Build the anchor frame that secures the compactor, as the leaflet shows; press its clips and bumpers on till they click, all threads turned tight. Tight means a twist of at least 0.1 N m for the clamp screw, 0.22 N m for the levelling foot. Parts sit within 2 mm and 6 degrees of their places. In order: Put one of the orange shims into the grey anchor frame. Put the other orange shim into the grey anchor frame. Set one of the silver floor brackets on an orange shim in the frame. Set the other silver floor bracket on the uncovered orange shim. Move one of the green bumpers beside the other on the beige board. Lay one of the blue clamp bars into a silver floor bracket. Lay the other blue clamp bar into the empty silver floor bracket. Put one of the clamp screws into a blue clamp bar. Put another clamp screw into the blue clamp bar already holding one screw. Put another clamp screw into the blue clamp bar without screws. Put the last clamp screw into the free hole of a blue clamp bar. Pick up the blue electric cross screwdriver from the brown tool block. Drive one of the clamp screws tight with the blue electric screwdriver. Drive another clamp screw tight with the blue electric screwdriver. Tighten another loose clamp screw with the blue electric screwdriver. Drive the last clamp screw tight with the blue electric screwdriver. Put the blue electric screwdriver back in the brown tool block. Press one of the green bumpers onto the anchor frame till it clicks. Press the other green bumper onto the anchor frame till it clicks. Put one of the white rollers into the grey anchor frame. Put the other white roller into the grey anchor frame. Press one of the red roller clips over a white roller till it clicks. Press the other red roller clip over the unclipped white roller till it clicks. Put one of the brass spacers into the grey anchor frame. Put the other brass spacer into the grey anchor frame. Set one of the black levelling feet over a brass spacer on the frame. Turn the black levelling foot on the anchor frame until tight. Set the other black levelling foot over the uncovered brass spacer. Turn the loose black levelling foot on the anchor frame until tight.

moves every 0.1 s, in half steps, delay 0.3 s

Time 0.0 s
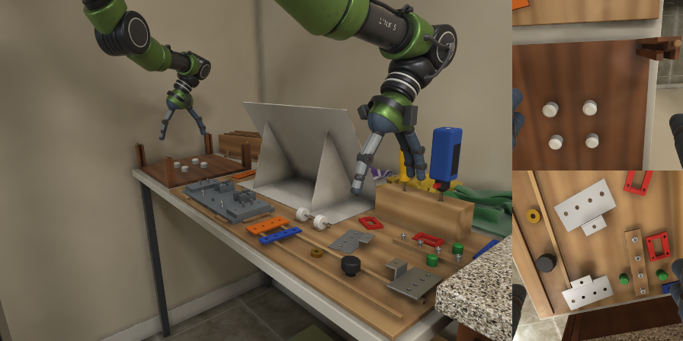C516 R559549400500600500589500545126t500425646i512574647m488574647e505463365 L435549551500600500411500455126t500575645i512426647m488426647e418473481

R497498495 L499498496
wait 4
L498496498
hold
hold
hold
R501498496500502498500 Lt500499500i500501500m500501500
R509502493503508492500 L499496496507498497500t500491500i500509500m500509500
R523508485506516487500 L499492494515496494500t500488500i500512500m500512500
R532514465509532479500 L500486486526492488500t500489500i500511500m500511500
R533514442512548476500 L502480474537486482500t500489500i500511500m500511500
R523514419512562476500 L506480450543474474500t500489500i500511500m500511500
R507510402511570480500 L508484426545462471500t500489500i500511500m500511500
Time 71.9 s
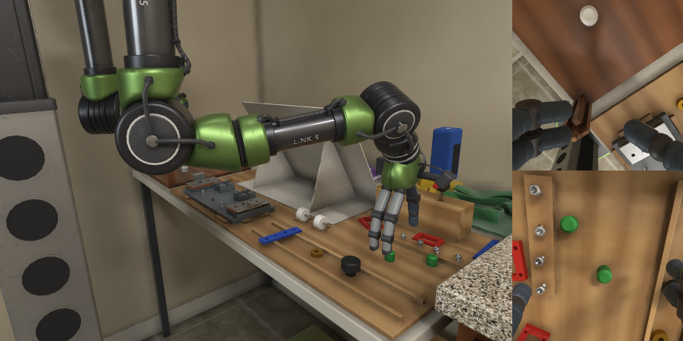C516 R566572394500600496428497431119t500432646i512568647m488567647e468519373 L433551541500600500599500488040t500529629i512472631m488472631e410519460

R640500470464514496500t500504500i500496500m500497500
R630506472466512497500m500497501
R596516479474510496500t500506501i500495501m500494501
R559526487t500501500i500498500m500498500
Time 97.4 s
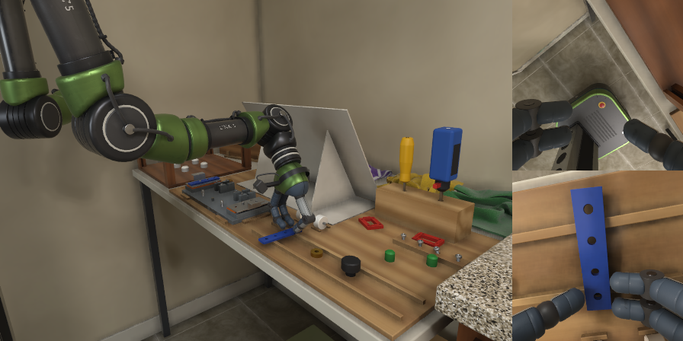C516 R517585424500600497450502586020t500481629i512518631m488518631e445517383 L389551536500600500599500489040t500529629i512472631m488472631e366519456

Rt500505500i500495500m500495500
hold
Rt500505500i500495500m500495500
Rt500505500i500499500m500498500
Rt500505500m500500499
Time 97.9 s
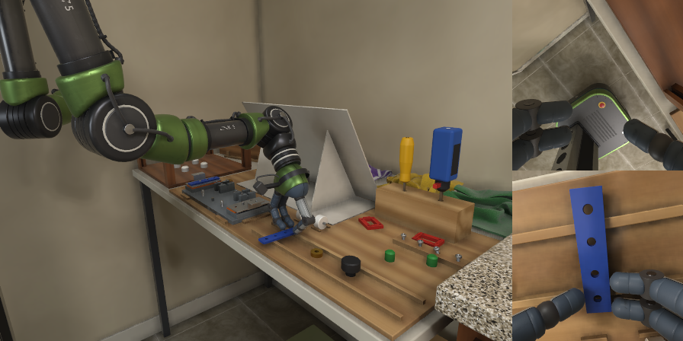C516 R517585424500600498450502586014t500484629i512515631m488515631e445517383 L389551536500600500599500489040t500529629i512472631m488472631e366519456

Rt500503498i500496498m500496498
Rt500507495i500492496m500492496
Rt500510493i500489494m500489495
Rt500510493m500490495
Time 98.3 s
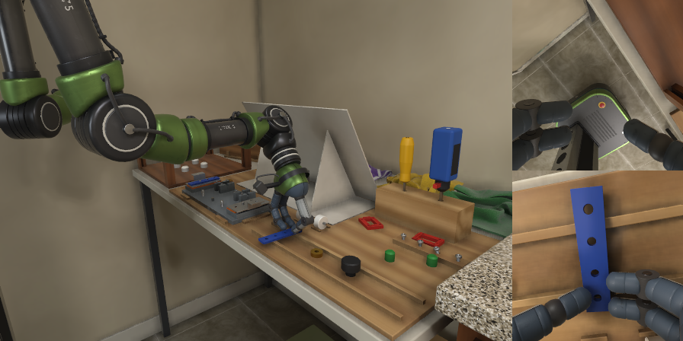C516 R517585424500600497450502586012t500487630i512516632m488516631e445517383 L389551536500600500599500489040t500529629i512472631m488472631e366519456

Rt500511493
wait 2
R498478498
R498452502500498500500
R489422520
R475408545502496500500
R457424578502494498500
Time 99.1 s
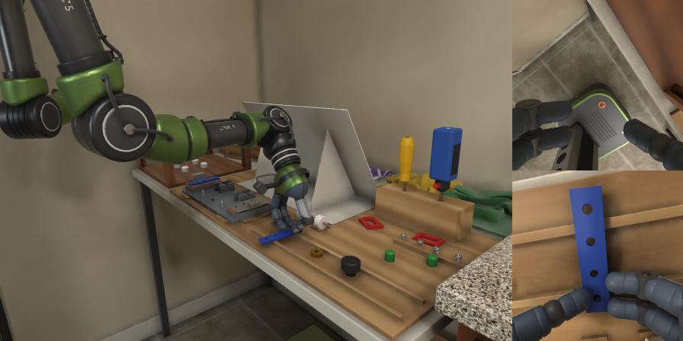C516 R517584424500600498450502586012t500486629i512515631m488515631e445517383 L389551536500600500599500489040t500529629i512472631m488472631e366519456

R445450605502492500500
R434478623500492500500
R431492631500494500500
R431500629500494500500
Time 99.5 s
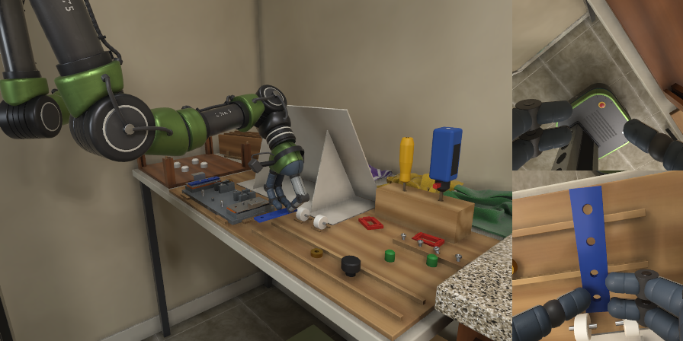C516 R513572432501600498448502585012t500486629i512515631m488515631e444517386 L389551536500600500599500489040t500529629i512472631m488472631e366519456

R437506618502494500500
R452518586
R470526552
R486524522
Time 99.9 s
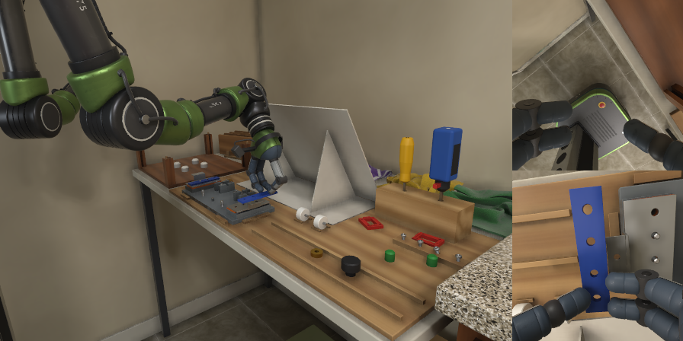C516 R503570452501600498444502583012t500486629i512515631m488515631e446514396 L389551536500600500599500489040t500529629i512472631m488472631e366519456

R495514507
hold
hold
hold
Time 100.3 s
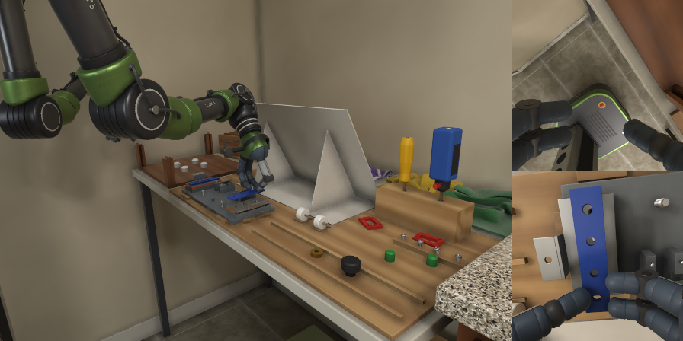C516 R498574461501600498443502582012t500486629i512515631m488515631e446512400 L389551537500600500599500489040t500529629i512472631m488472631e366519456

hold
hold
R501498496
hold
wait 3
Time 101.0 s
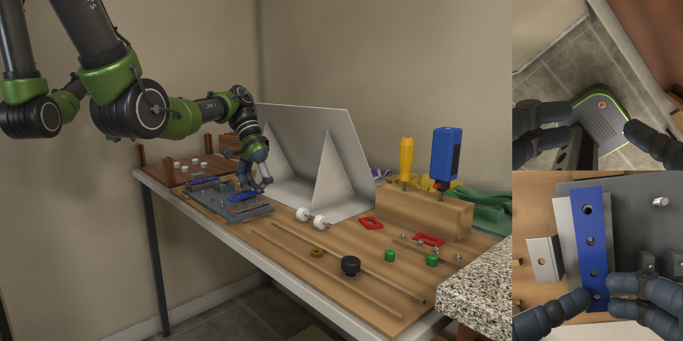C516 R498574461501600499443501582012t500486629i512515631m488515631e446512400 L389551536500600500599500489040t500529629i512472631m488472631e366519456

R500500498
R502502498
R502504498498500502500
R502508498
R500510498
R500512498
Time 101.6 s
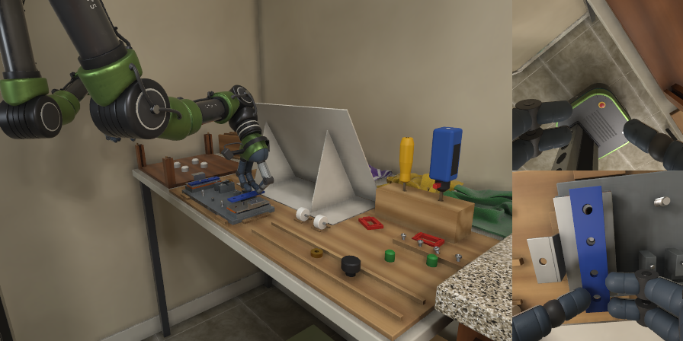C516 R498575461501600499443501582012t500486629i512515631m488515631e447512401 L389551536500600500599500489040t500529629i512472631m488472631e366519456

R498512498
R498514498
R498514498
R500514498
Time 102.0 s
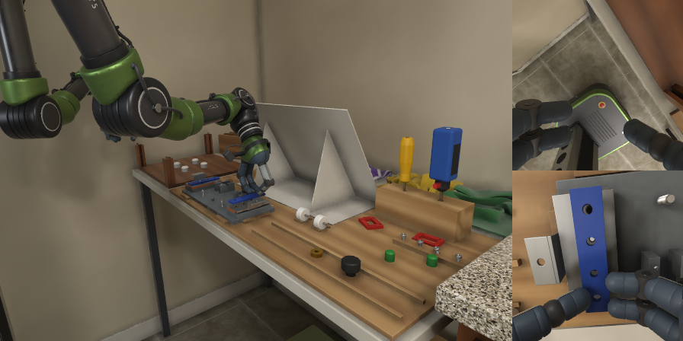C516 R498577461500600498443502582012t500486629i512515631m488515631e447512401 L389551536500600500599500489040t500529629i512472631m488472631e366519456

R500512498
hold
hold
R498498498
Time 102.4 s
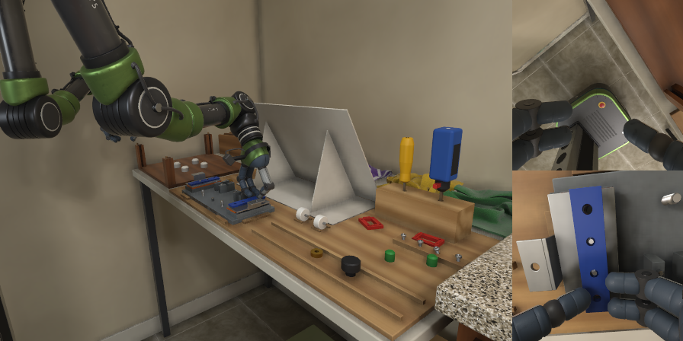C516 R498579461500600498443502582012t500486629i512515631m488515631e447512402 L389551536500600500599500489040t500529629i512472631m488472631e366519456

hold
hold
hold
hold
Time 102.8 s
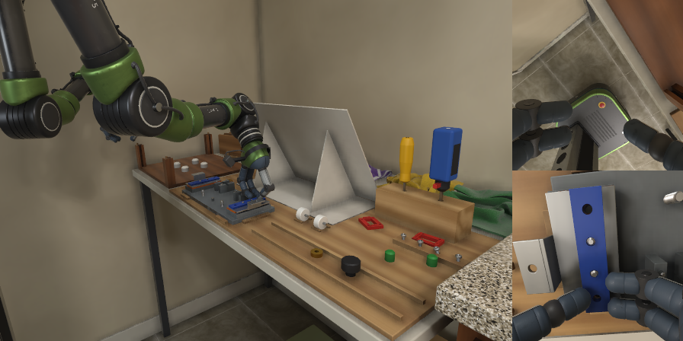C516 R498579461500600498443502582012t500486629i512515631m488515631e447512402 L389551536500600500599500489040t500529629i512472631m488472631e366519456

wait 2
Rt500510494i500491496m500491496
Rt500505497i500496498m500496498
Rt500499500i500501500m500501500
Rt500498500i500502500m500502500
Rt500496500i500504500m500504500
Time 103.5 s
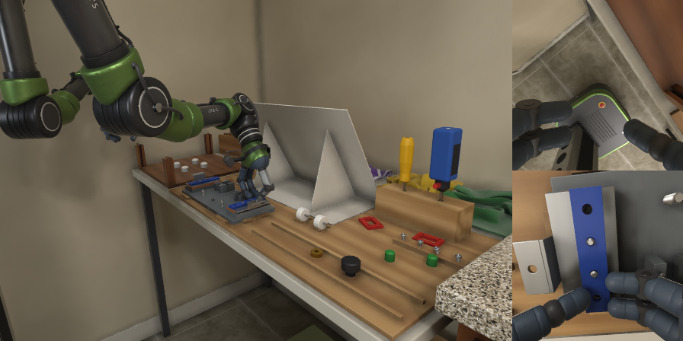C516 R498579461500600498443502582012t500486629i512515631m488515631e447512402 L389551536500600500599500489040t500529629i512472631m488472631e366519456

Rt500496500m500503500
Rt500497500i500502499
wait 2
R501488496
R501472496
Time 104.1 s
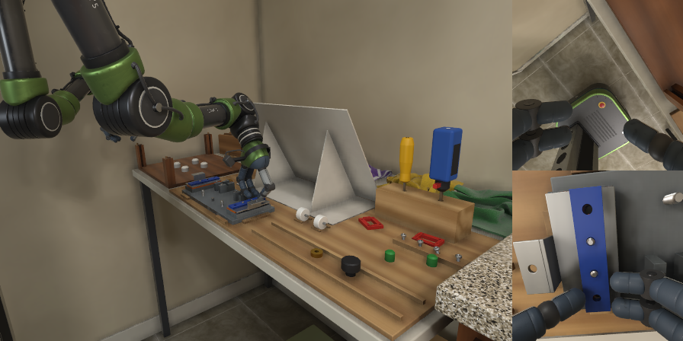C516 R498579461500600498443502582020t500481629i512518631m488518631e447512402 L389551536500600500599500489040t500529629i512472631m488472631e366519456

R501454496
R498442498
R498450498
R498468498
hold
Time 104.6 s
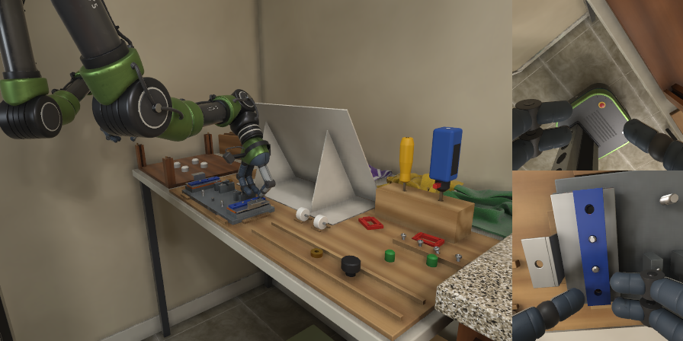C516 R498575461500600498443502582020t500481629i512518631m488518631e447512401 L389551536500600500599500489040t500529629i512472631m488472631e366519456

hold
hold
hold
Rt500496504i500503504m500503503
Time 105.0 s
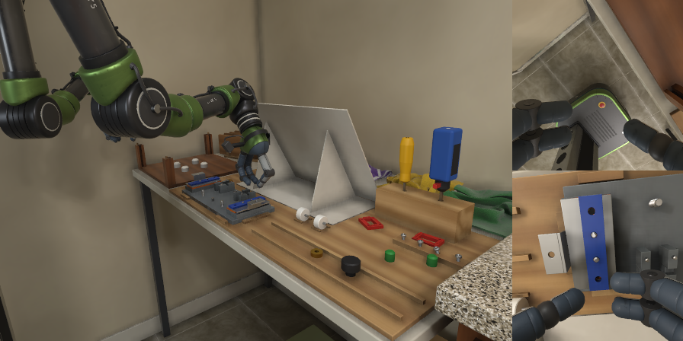C516 R498570461500600498443502582020t500481629i512518631m488518631e447512401 L389551536500600500599500489040t500529629i512472631m488472631e366519456

Rt500482514i500517513m500517513
Rt500461518i500537517m500538517
Rt500455512i500548511m500548511
Rt500464502i500534503m500534503
Rt500480498i500521498m500521498
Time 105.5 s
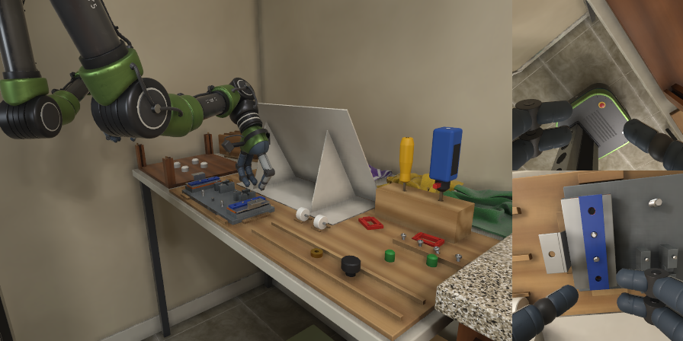C516 R498570461500600498443502582056t500462644i512536644m488536644e447512401 L389551536500600500599500489040t500529629i512472631m488472631e366519456

Rt500491498
Rm500504499
Rt500501500i500499500m500499500
R501492496t500510500i500489500m500490500
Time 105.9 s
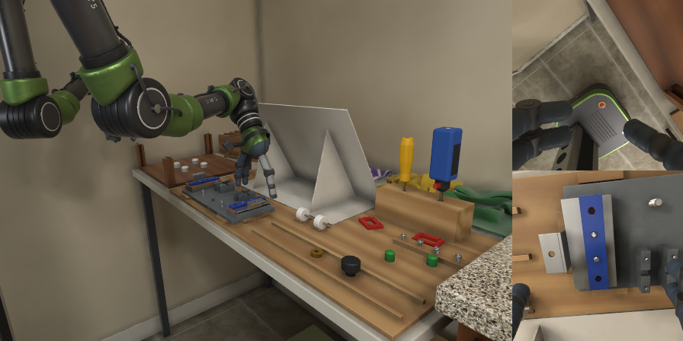C516 R498570461500600498443502582126t500426646i512573647m488573647e447512401 L389551536500600500599500489040t500529629i512472631m488472631e366519456

R503484494502498500500t500511500i500488500m500489500
R512480486t500510499i500489499m500490499
R524480475500496500500t500510499i500489499m500490499
R538486464t500511500i500489500m500489500
R548490453500496500500t500512500i500488500m500488500
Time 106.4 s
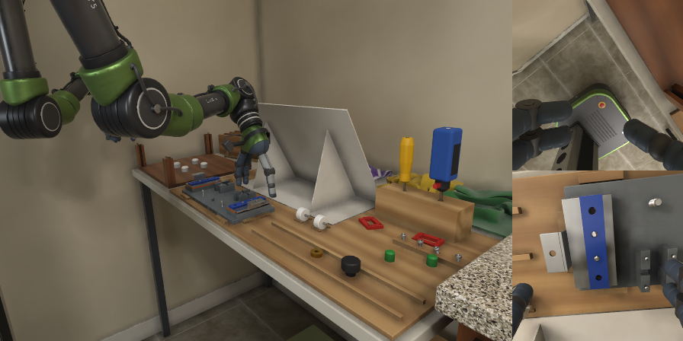C516 R498569461500600498443502582111t500435646i512563647m488563647e447512400 L389551536500600500599500489040t500529629i512472631m488472631e366519456

R553494448500496500500t500512500i500487500m500488500
R557496444502494498500t500511500i500488500m500489500
R559498445500494498500t500511500i500488500m500488500
R560498443500494498500t500512500i500488500m500488500
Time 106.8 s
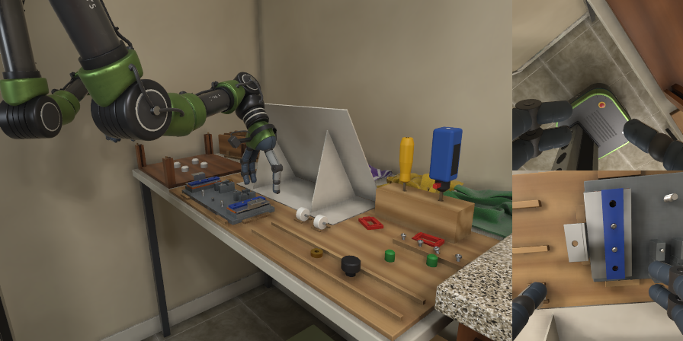C516 R504567456500600498441501581084t500448646i512549647m488550647e448513397 L389551536500600500599500489040t500529629i512472631m488472631e366519456

R560500443500494500500t500512500i500488500m500488500
R560500443500494500500t500512500i500488500m500488500
R560500443500494500500t500512500i500488500m500488500
R559498445500494500500t500513500i500488500m500488500
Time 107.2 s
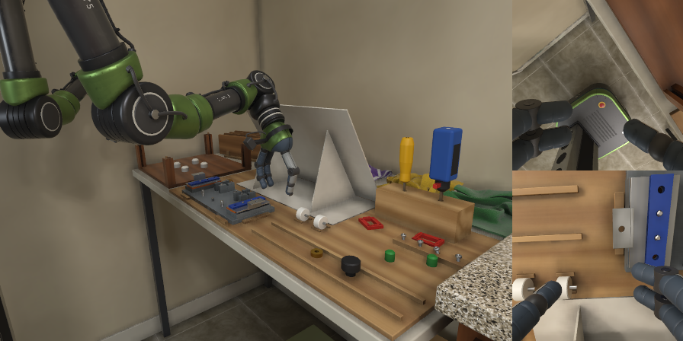C516 R514566447500600498439501579056t500462646i512535647m488536647e449514394 L389551536500600500599500489040t500529629i512472631m488472631e366519456

R557498444500494498500t500512500i500489500m500488500
R557498444500494498500t500504499i500497499m500496499
R558498442500494498500t500502500i500499500m500498500
R560498443502494500500t500503499i500498499m500498499
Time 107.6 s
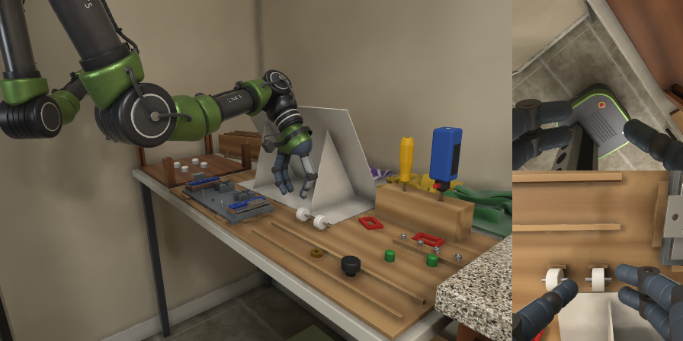C516 R523567439500600499436501577027t500478646i512521647m488522647e452514391 L389551536500600500599500489040t500529629i512472631m488472631e366519456

R560498443502494500500t500510497i500493498m500493498
R559500445500494500500t500501500i500500501m500499500
R559500445500494498500t500501500i500500501m500499500
R559500445500494498500t500506498i500496499m500495499
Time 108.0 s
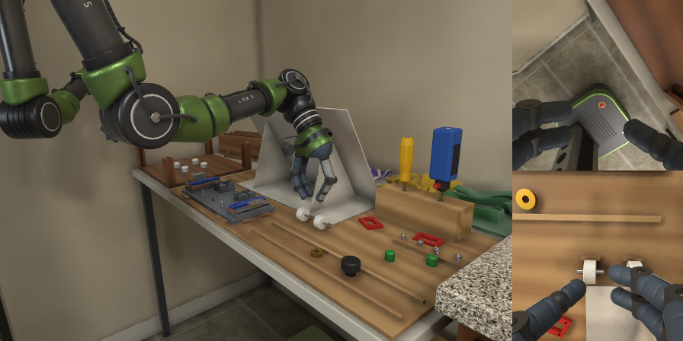C516 R533566430500600499434500575017t500483645i512517646m488518646e455514389 L389551536500600500599500489040t500529629i512472631m488472631e366519456

R559498445500492498500t500499501i500499500m500501501
R560498443m500500501
R558498442500494500500i500502501m500502501
R558500442500494500500
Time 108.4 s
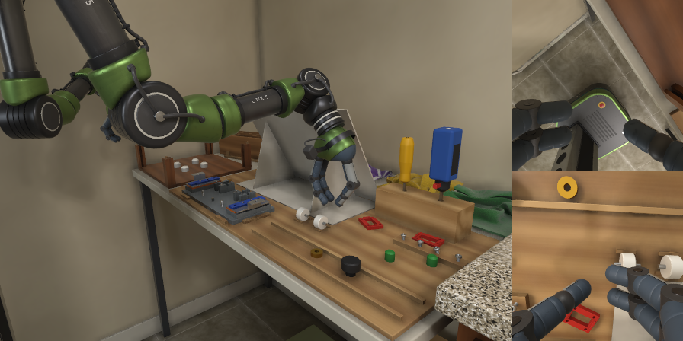C516 R542567422500600500431500573008t500488644i512513646m488513645e458513387 L389551536500600500599500489040t500529629i512472631m488472631e366519456

R559498445500494500500
R563498449500494500500
R565498458500494498500
R570500468500494498500
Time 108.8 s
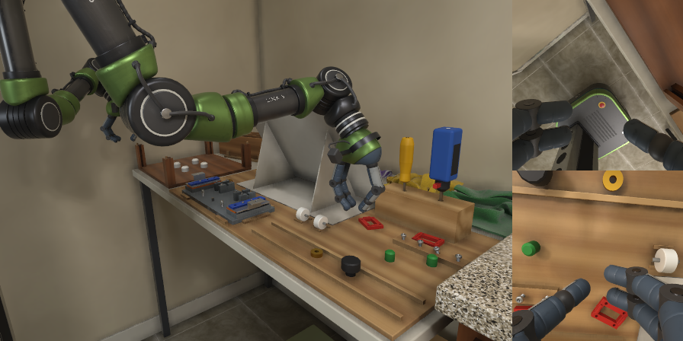C516 R552567413500600500429500570013t500484645i512515646m488515646e463512386 L389551536500600500599500489040t500529629i512472631m488472631e366519456

R571500487500494498500
R571502509500494500500
R561512522
R551526526502496500500
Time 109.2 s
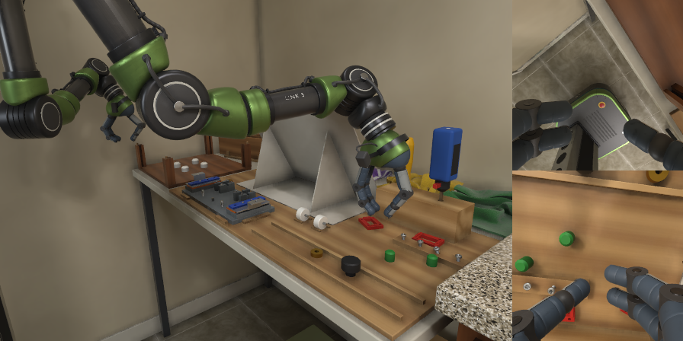C516 R562567407500600500426500568013t500484646i512515646m488515647e471508386 L389551536500600500599500489040t500529629i512472631m488472631e366519456

R531536521502496498500
R517540511
R505534505500498498500
R500528500
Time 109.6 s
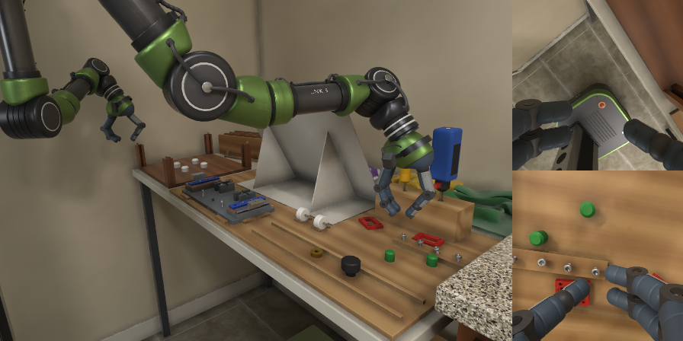C516 R572569410499600500425499566013t500484646i512515646m488515647e480502389 L389551536500600500599500489040t500529629i512472631m488472631e366519456

R498518500
hold
hold
hold
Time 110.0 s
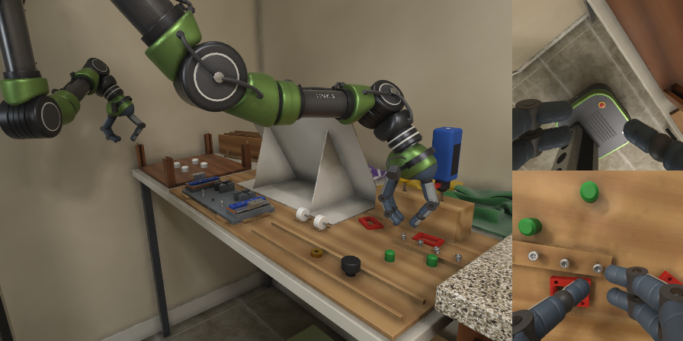C516 R574575411500600500424500565013t500484646i512515646m488515647e482500390 L389551536500600500599500489040t500529629i512472631m488472631e366519456

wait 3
R498498500
hold
hold
R498512500
R498524498
R498530498
R498526498
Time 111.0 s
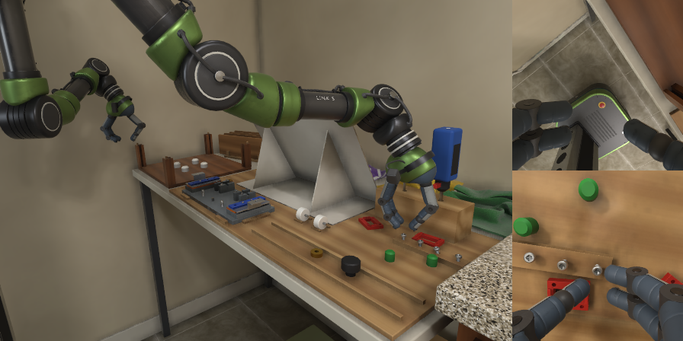C516 R574576411500600500424500565013t500484646i512515646m488515647e482500390 L389551536500600500599500489040t500529629i512472631m488472631e366519456

hold
R496508497
hold
hold
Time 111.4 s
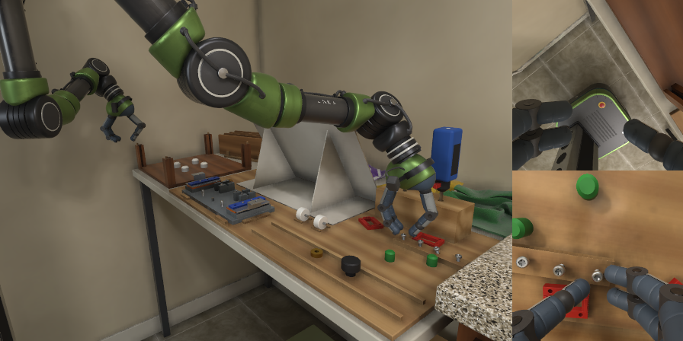C516 R574580411500600500424500565013t500484646i512515646m488515647e484499391 L389551536500600500599500489040t500529629i512472631m488472631e366519456

hold
hold
Rt500505500i500495500m500495500
hold
